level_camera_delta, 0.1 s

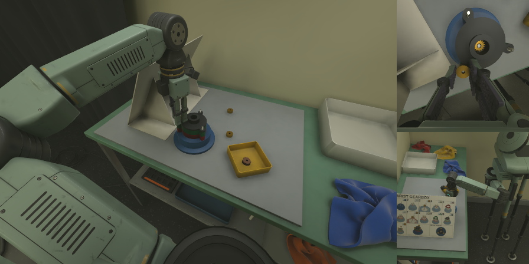R -69 334 410, 0 100 0, 62 0 -79, 25. Base. Head 18 45. Camera 460, 0 71 71, 100 0 0

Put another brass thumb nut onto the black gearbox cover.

R501500499500500500489 B500500500 E500500
